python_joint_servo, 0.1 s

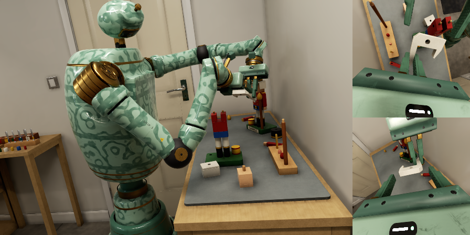R joints 41 -3 -29 117 74 -107 24, 469 77 1085, 36 78 -50, 91 -42 0, 88. L joints 103 35 -95 79 153 -97 -45, 523 131 1052, -21 -45 -87, -91 42 0, 11. Torso joints 329. Base. Camera 426 -958 1255, -19 95 -23, 97 16 -15
right.servo_j([0.719, -0.054, -0.505, 2.046, 1.292, -1.859, 0.418])
right.gripper.move(0.088)
left.servo_j([1.803, 0.619, -1.660, 1.374, 2.669, -1.688, -0.788])
left.gripper.move(0.011)
torso.move(0.329)
base.move(0.000, 0.000, 0.000)

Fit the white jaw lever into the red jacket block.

right.servo_j([0.721, -0.075, -0.519, 2.007, 1.263, -1.827, 0.385])
left.servo_j([1.804, 0.620, -1.660, 1.375, 2.669, -1.688, -0.787])
left.gripper.move(0.000)
